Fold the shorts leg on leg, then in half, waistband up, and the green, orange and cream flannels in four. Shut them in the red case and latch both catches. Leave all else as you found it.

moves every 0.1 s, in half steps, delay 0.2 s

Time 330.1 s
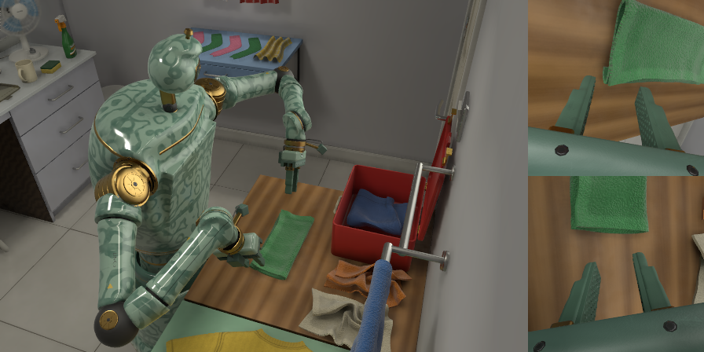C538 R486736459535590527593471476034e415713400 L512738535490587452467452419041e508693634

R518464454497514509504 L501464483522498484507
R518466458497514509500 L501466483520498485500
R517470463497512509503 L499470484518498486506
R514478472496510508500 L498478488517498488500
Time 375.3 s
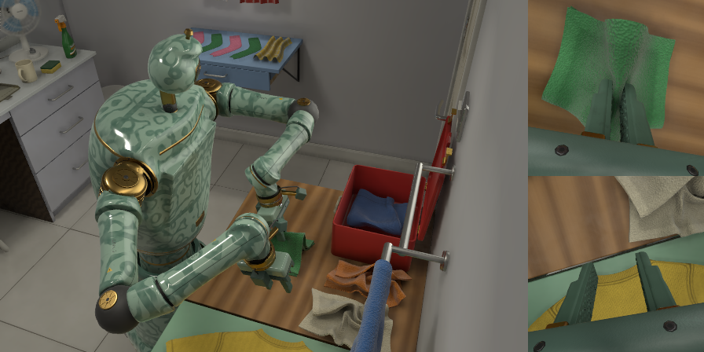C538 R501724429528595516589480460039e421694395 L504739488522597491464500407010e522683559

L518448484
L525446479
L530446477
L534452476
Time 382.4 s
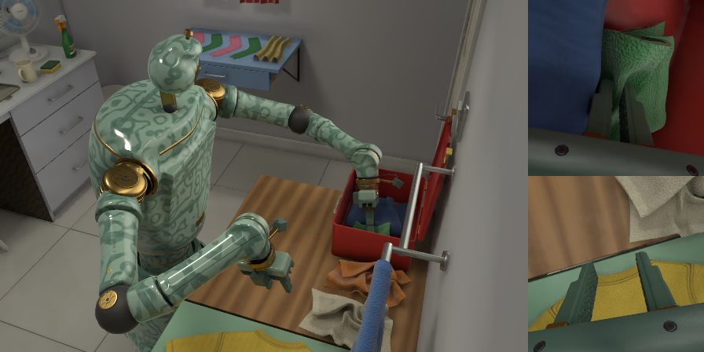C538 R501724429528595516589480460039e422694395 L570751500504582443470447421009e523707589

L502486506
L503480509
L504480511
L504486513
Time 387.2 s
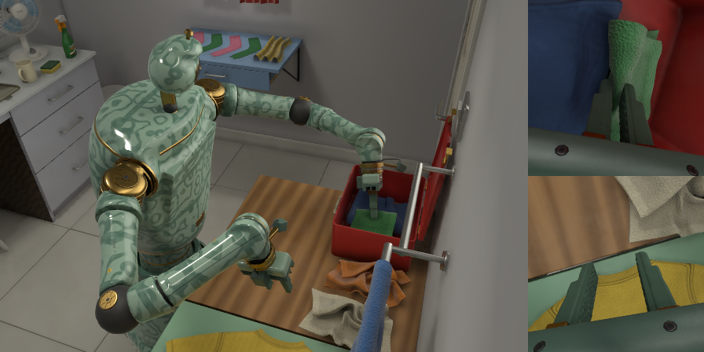C538 R501724429528595516589480460039e422694395 L573743508504582443469447421009e524702595

L501496502511500496500
L501496504511500494510
L501496504511500494500
L499494504513500496500
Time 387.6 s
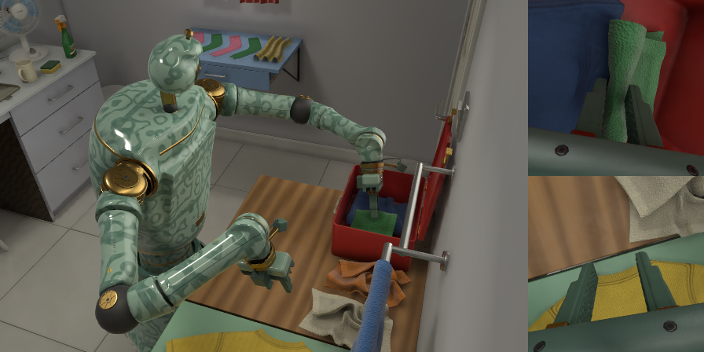C538 R501724429528595516589480460039e422694395 L573742509506585448468453418030e524700594

L499486503511500496500
L497476503508500497500
L496466506506500498500
L496462506506500498500
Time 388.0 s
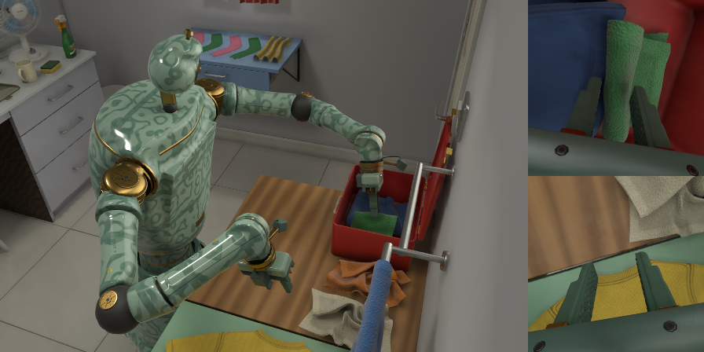C538 R501724429528595516589480460039e422694395 L573740509509589456467461414030e525697592

L497466503506500498500
L496476501504500499500
L498488501502500499500
hold
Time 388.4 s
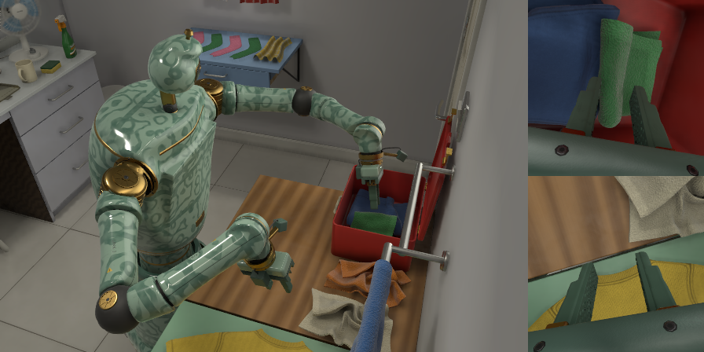C538 R501724429528595516589480460039e422694395 L573733510510591459466465413030e526692592

hold
L498498501
L497498499500500500493
L496504489
L492512475498500501491
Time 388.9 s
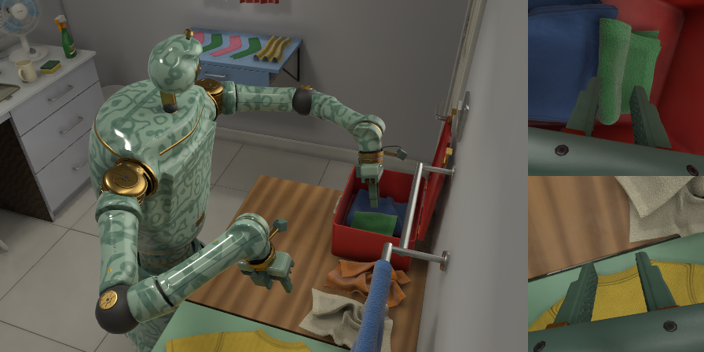C538 R501724429528595516589480460039e422694395 L572732510510591460466465413030e526691592

L487522460
L483528449496500499494
L484530453
L487530462496500501500
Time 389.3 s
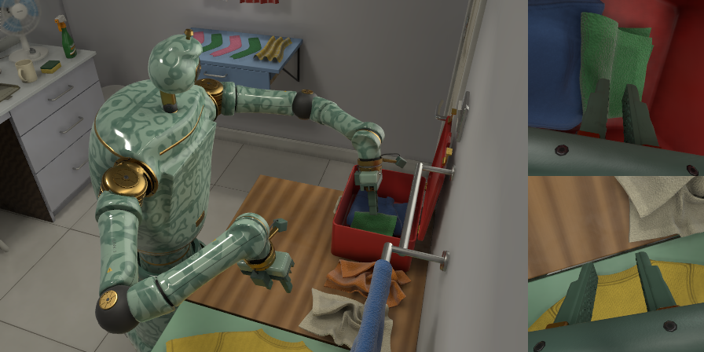C538 R501724429528595516589480460039e422694395 L570736503510591459466464413008e526692588

L491530473
L494530483
L496530489
L497530492500500500503
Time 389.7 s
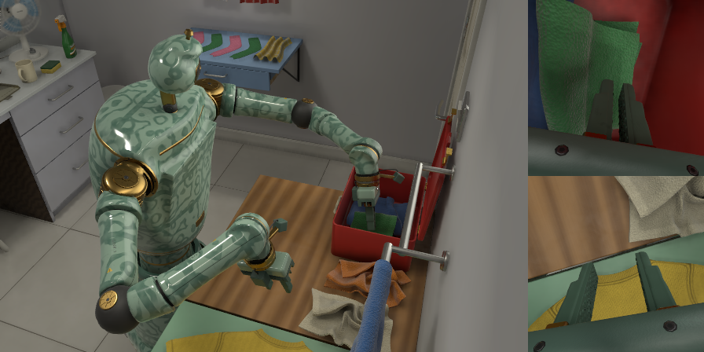C538 R501724429528595516589480460039e422694395 L568743496509590457467462414008e526697582

L497528492500500500503
L498524494500500500496
L499518496
L497512497
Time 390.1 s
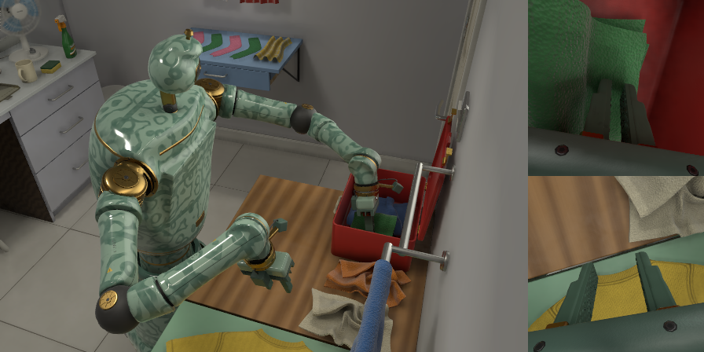C538 R501724429528595516589480460039e422694395 L568750494509590457467462414004e525700579

hold
hold
L496504495500500500500
L495504491
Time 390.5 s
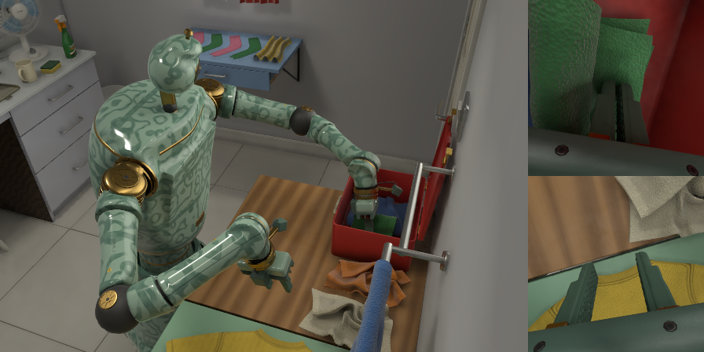C538 R501724429528595516589480460039e422694395 L568752493509590457467462414004e524702578

L493504485
L492504482
L491504478
L489504474
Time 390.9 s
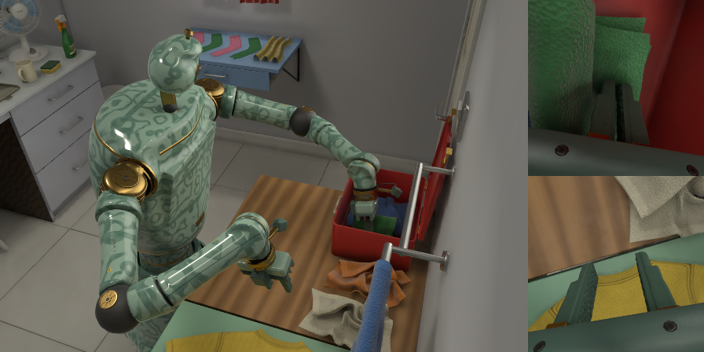C538 R501724429528595516589480460039e422694395 L567752492510590457467463414005e524701577

L487504475
L489502478
L492502484
L497502491
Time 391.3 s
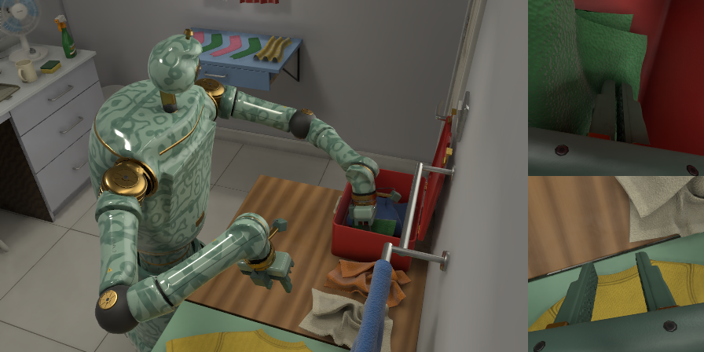C538 R501724429528595516589480460039e422694395 L565752487509590457467462414004e524701574

L498502494
hold
hold
hold
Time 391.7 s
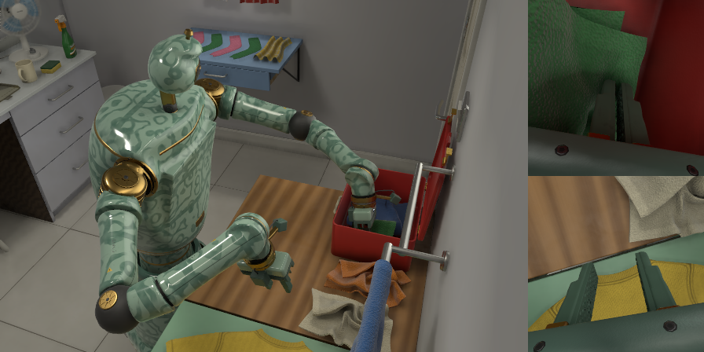C538 R501724429528595516589480460039e422694395 L565752485509590457467462414004e523701571

L498492501
L499480503500500500504
L500466506
L501454508500500500503
L501448510
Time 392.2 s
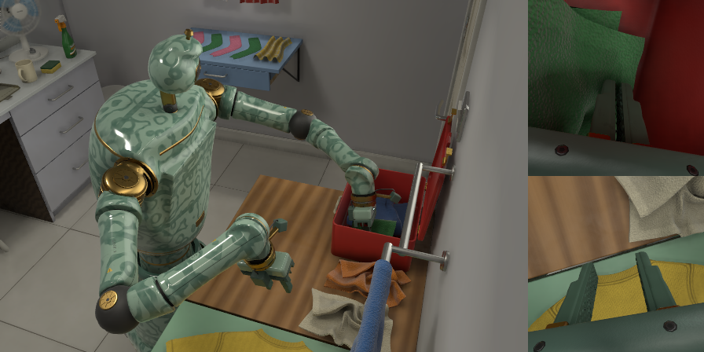C538 R501724429528595516589480460039e422694395 L565750485509590457467462414006e524700572

L499446511
L497442509504500499500
L495440510509500497505
L493434511511500496500
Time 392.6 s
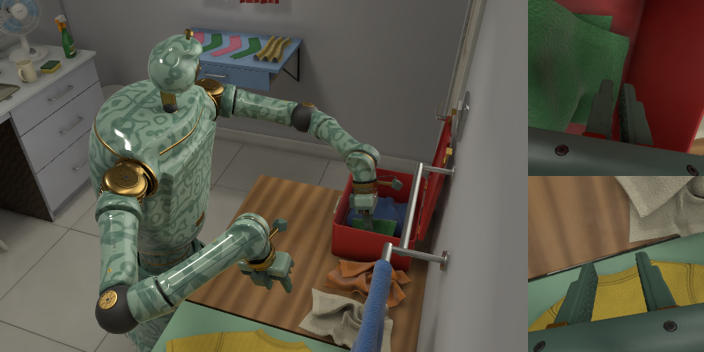C538 R501724429528595516589480460039e422694395 L565739487509590457466462414009e525695575

L491428511511500496503
L490432514511500496500
L487438513511500496503
L485450511509500497500
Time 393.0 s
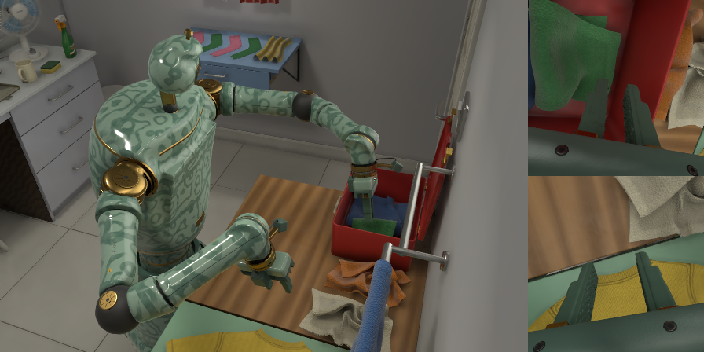C538 R501724429528595516589480460039e422694395 L564725489512593464466470411017e526684575

L484466509509502495500
L482480508508514493500e499488503
L478488509508528493503
L472494509506532494500
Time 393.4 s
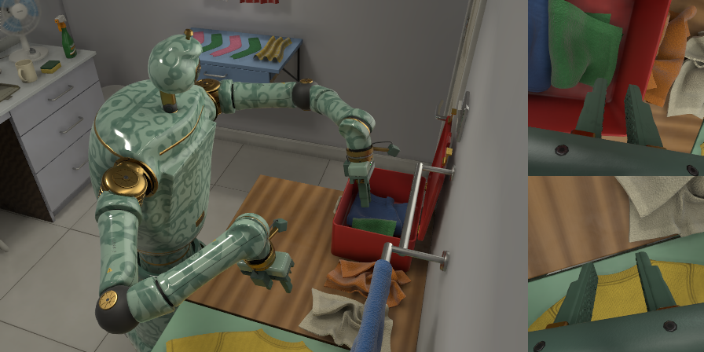C538 R501724429528595516589480460039e422694395 L560714492515595471464478409020e526675575

L467494509506534494500
L463494510506534494500
L461494511506532492503
L461494511506530492500
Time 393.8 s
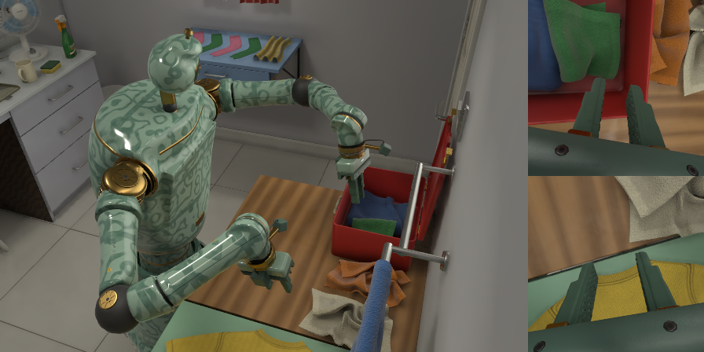C538 R501724429528595516589480460039e421694395 L554712494514595473443486419023e526674577

L461494511506530494500
L463496508507530496500
L466498507507528496503
L471498507504524494500
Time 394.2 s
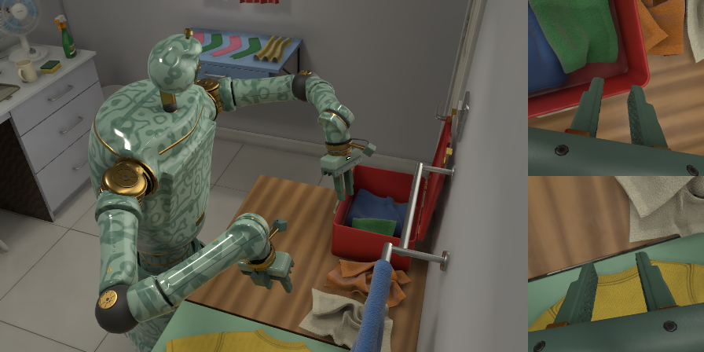C538 R501724429528595516589480460039e421694395 L546711496514596474425493434026e526672581

L475496506504522494500
L483498506505520496500
L488498502503518497500
hold
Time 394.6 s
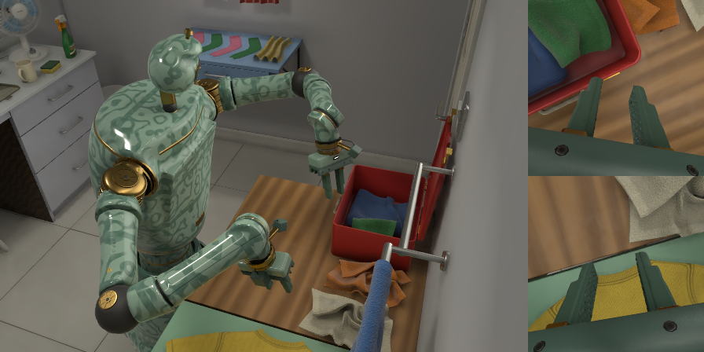C538 R501724429528595516589480460039e421694395 L540711498513596476413500450029e526670583

hold
L498500501500500500500
hold
L501498502500500500503
L503498503499494503500
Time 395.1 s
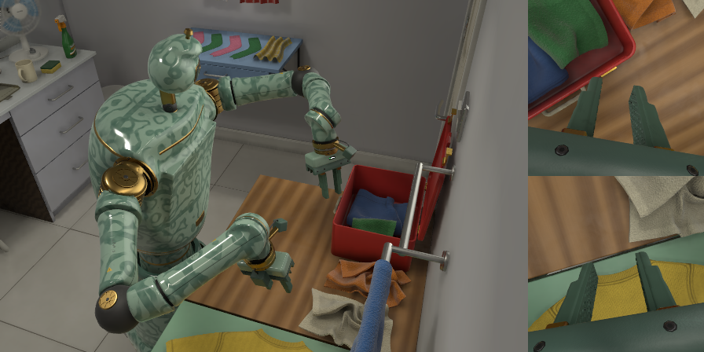C538 R501724429528595516589480460039e421694395 L538711498513596476409502458029e526669583

L506500504496488506500
L513502508494484506500
L523502511494482506500
L528502514492480507500
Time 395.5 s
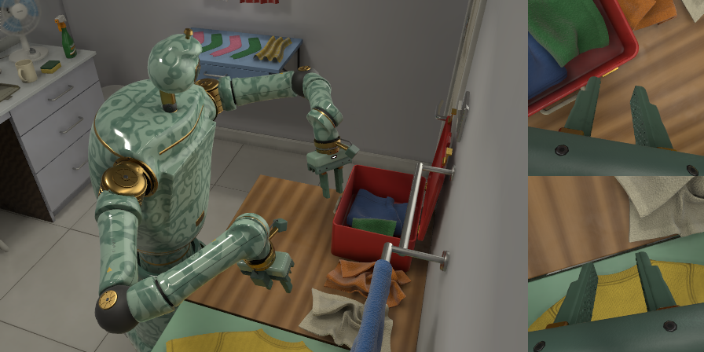C538 R501724429528595516589480460039e421694395 L539711499512596475412498452032e526670584

L530502515490478509500
L535504518490476509500
L540504520492474509503
L540504518490474509500
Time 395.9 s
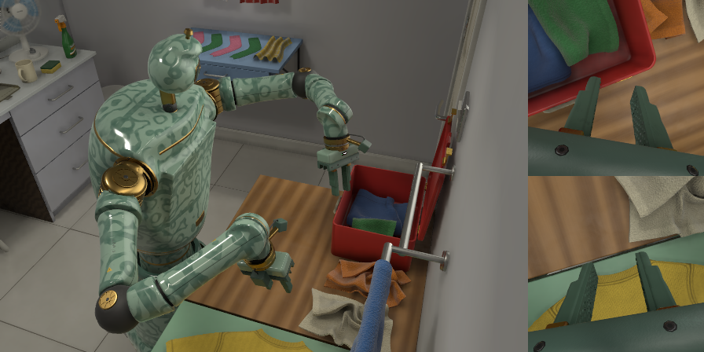C538 R501724429528595516589480460039e421694395 L546712502510595471421489439032e527673587

L542506518490474509500
L542508520490474509500
L540506518489472512500
L539506517489470512500
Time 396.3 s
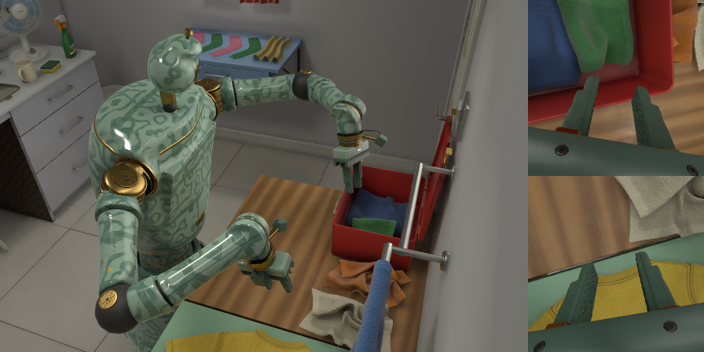C538 R501724429528595516589480460039e421694395 L556713506509594466436479426035e527677591

L536508513489470510500
L531510511489472510500
L528510508489474510500
L525516506490484508500
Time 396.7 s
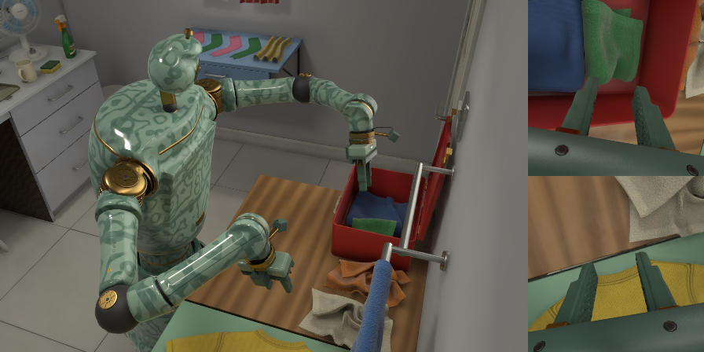C538 R501724429528595516589480460039e421694395 L564715509509591460457467416035e527681594

L520524504491494505500
L520534502489498504500
L520544502489500504500
L518548503489500504500
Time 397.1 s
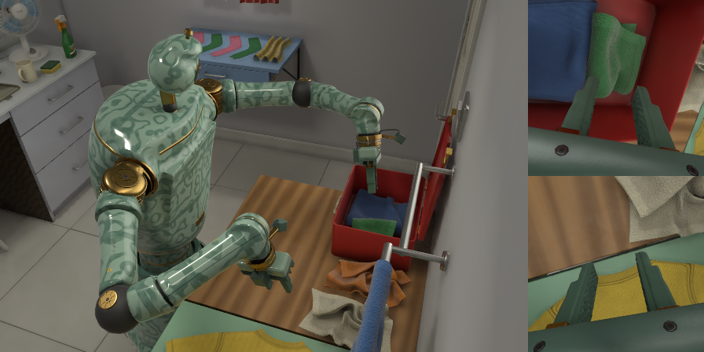C538 R501724429528595516589480460039e421694395 L570720510508588453468458415035e526685595

L517548501488500502500
L511546501487500504500
L506542500489500504500
L501536497494500502500
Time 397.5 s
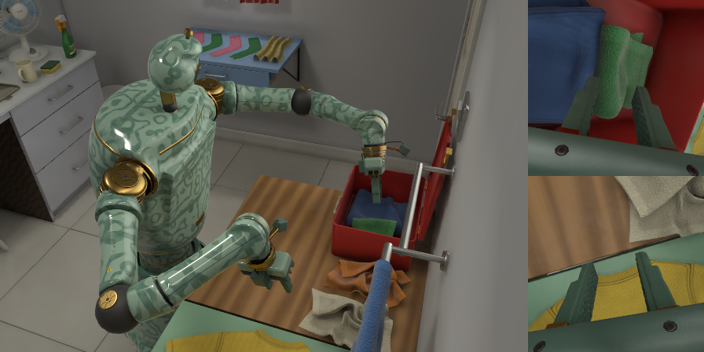C538 R501724429528595516589480460039e421694395 L574731510505584445469449420035e525693596

L495532491
L491530486
L492530482
L491528480
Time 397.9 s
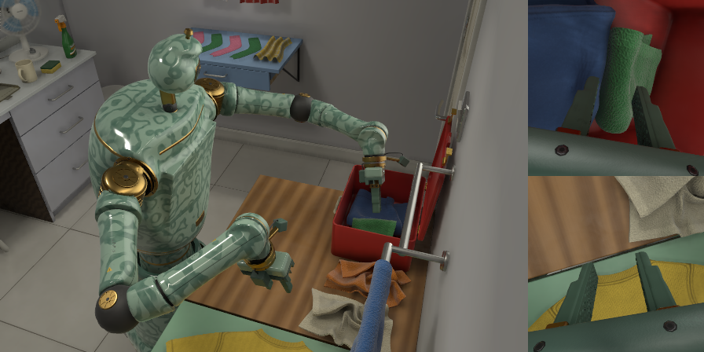C538 R501724429528595516589480460039e421694395 L574739509503581442470445422035e524699595

L491522480
L492516484
L494510489
L496504495
